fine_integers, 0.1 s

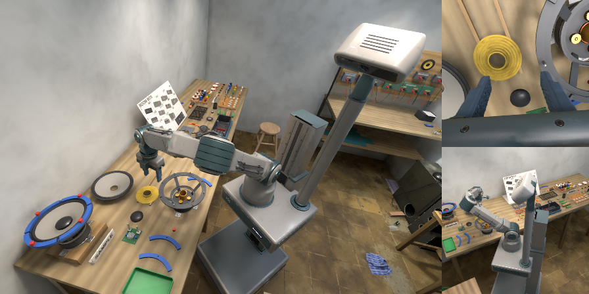R 438 -296 152, 0 0 -100, -45 89 0, 62. Base. Camera 630 359 848, -52 -60 -62, -80 59 10
43766,-29567,15245,7203,-30549,-28,6156,0,0,0

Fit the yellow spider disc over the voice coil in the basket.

45778,-31836,11435,7230,-30612,42,6156,-1,-2,3
